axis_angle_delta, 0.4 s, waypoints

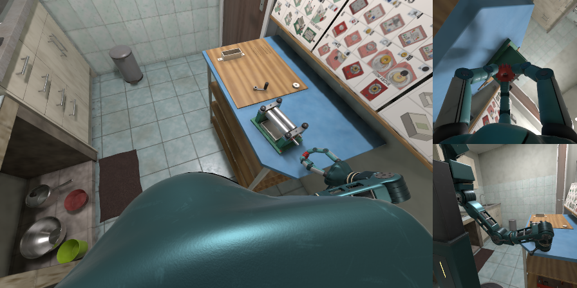R 208 -449 67, 88 24 -41, 35 27 90, 28, tips 0 -22 151, 20 12 151, -19 11 151. Base. Camera 91 -22 651, 45 -16 -88, -34 -94 0

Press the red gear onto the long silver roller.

position: 1.2 0.3 0.8; rotation: 0.44 -0.87 -0.23 15.3; gripper: 1.4; thumb: 0.0 1.4 -0.7; index: -1.7 -1.2 -1.0; middle: 1.7 -1.1 -0.9
base: 0.0 0.0 0.0
